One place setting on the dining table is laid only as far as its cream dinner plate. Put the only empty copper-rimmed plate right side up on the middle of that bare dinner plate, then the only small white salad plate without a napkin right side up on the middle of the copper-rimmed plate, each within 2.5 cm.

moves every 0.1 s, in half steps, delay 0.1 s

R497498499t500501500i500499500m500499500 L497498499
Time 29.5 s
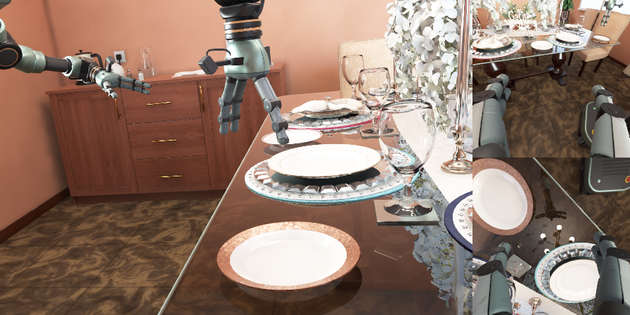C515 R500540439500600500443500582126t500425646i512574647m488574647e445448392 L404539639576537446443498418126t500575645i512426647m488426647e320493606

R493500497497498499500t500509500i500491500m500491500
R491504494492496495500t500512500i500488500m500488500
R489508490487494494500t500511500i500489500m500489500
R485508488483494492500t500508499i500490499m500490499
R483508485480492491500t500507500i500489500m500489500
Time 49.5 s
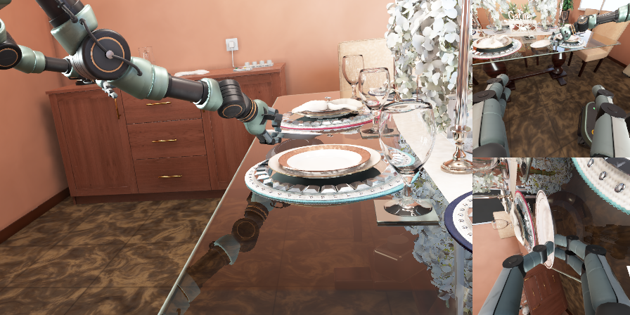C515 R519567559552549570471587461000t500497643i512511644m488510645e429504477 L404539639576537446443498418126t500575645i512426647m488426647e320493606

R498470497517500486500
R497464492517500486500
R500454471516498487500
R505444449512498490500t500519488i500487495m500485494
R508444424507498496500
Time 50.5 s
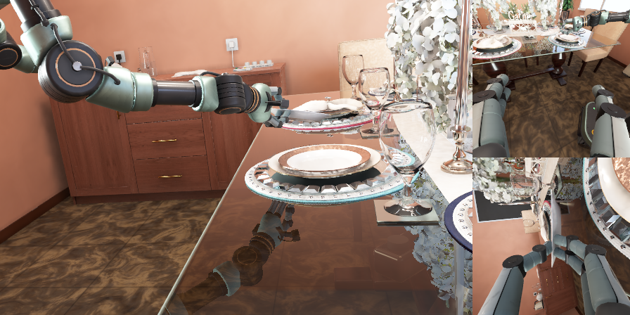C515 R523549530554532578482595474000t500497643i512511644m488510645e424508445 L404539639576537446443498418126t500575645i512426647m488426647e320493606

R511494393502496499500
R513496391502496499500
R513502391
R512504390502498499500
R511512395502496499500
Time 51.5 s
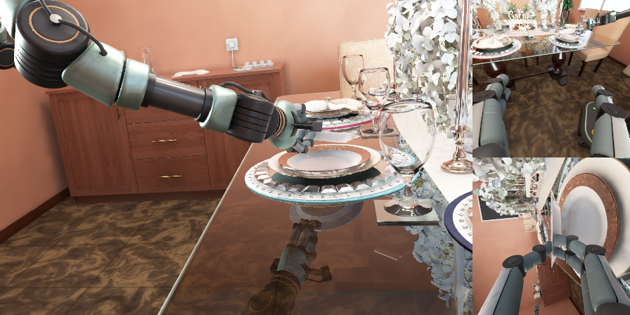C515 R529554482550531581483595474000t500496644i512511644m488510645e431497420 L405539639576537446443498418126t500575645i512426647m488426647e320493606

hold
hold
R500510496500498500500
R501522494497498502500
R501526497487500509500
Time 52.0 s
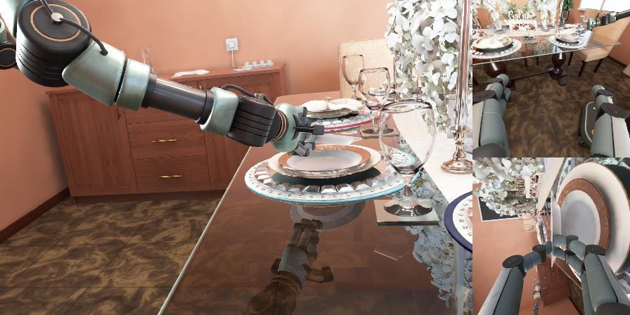C515 R529555481550532581483595473000t500496644i512511644m488510645e432497422 L404539639576537446443498418126t500575645i512426647m488426647e320493606

R499522503476500515500
R498518501471500518500
R499514498469500518500
R499514498470500517500
R500514500473500517500
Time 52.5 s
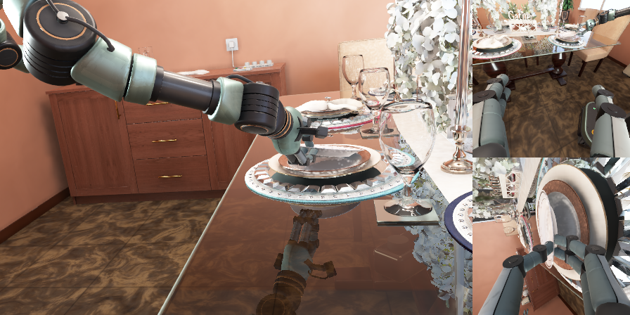C515 R529562481543556571471583452000t500497643i512511645m488510645e434496421 L404539639576537446443498418126t500575645i512426647m488426647e320493606

R500514500475500516500
R500512500477500512500
R500508500487502509500
hold
Rm500483492
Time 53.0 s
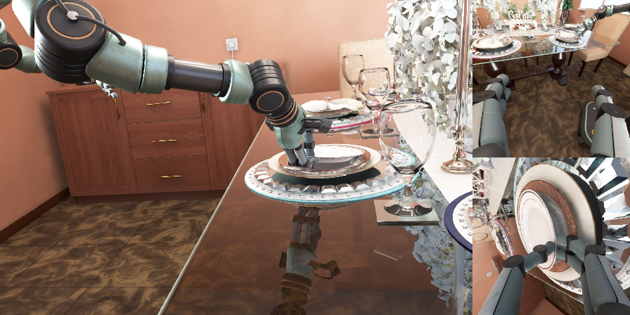C515 R529566481537572559462570439000t500498642i512511645m488510646e436496424 L405539639576537446443498418126t500575645i512426647m488426647e320493606

hold
Rt500513492i500490496m500487494
R497498499498500501500t500505498i500496499m500496499
R496498498495500503500t500499500i500501500m500501500
R499498498495500503500t500498500i500502500m500502500
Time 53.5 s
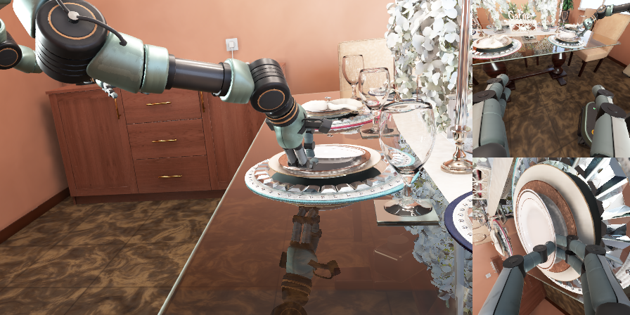C515 R529566481536573558461568438000t500497643i512513646m488511646e436496424 L404539639576537446443498418126t500575645i512426647m488426647e320493606

R498498497494498502500t500497500i500503500m500503500
R497498495t500496500i500504500m500503500
R495496492498500501500t500486502i500509500m500509500
R490496488t500486502i500511500m500509500
R489498486t500488502i500508501m500509500
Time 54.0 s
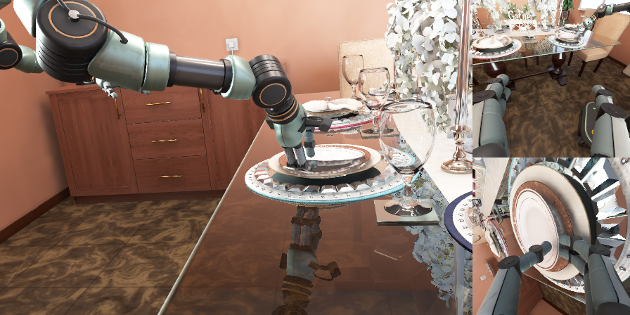C515 R528566479534575556461566436020t500484645i512522645m488521646e436496423 L405539639576537446443498418126t500575645i512426647m488426647e320493606

R488498482m500505500
R487496480i500505501
R484486475t500498500
R484474472500500500500i500502500m500499500
R485464476i500497500m500496500
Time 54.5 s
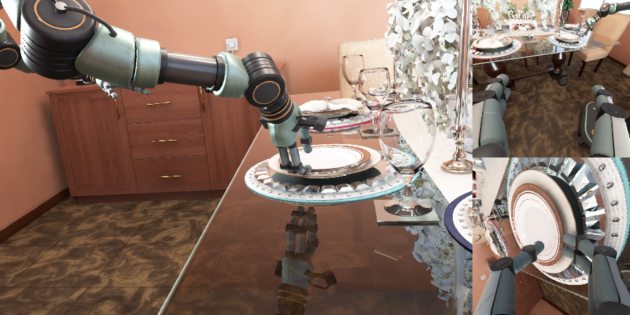C515 R525563474534575556460566436029t500480645i512526647m488524646e434493415 L405539639576537446443498418126t500575645i512426647m488426647e320493606

R488462482i500494500
R493474490i500494500
hold
R498498501
hold
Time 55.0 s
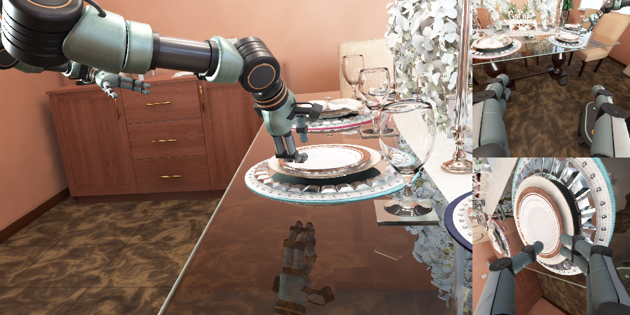C515 R523558472534575556460566436024t500479645i512520646m488520646e433489410 L404539639576537446443498418126t500575645i512426647m488426647e320493606

R497494495t500495500i500505500m500505500
R487470480507500496500t500486500i500513500m500513500
R477446465512500492500t500479500i500521500m500521500
R473436458513500491500t500480500i500520500m500520500
R474442464513500491500
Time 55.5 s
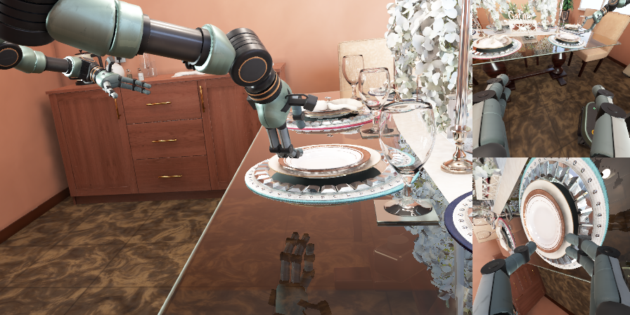C515 R519547465538569561464572441064t500459645i512540647m488540647e432477397 L404539638576537446443498418126t500575645i512426647m488426647e320493606

R481454474510500493500
R487466480509500496500
R491476487
R495484492503500498500
R495490496
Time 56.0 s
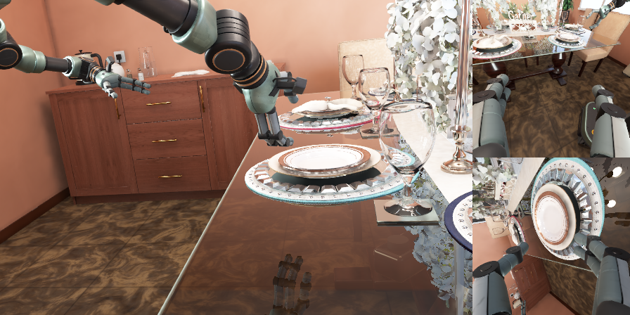C515 R517541461540565565466576445072t500455645i512544647m488544646e436459390 L405539639576537446443498418126t500575645i512426647m488426647e320493606

hold
hold
hold
hold
hold
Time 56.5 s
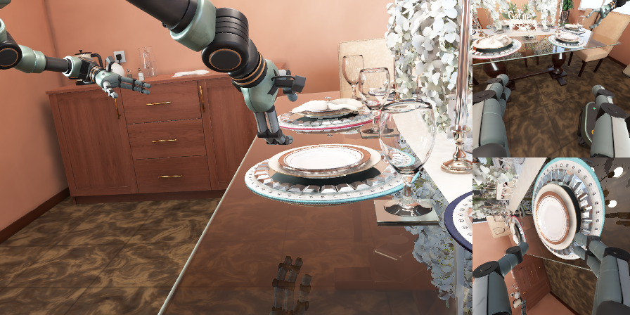C515 R517541461540564565466576445072t500455645i512544647m488544646e437458389 L405539639576537446443498418126t500575645i512426647m488426647e320493606

hold
hold
hold
hold
hold
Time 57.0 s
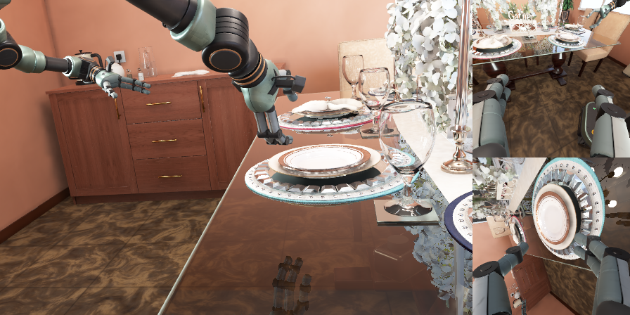C515 R517541461540564565466577445072t500455645i512544647m488544646e437458389 L405539639576537446443498418126t500575645i512426647m488426647e320493606

done
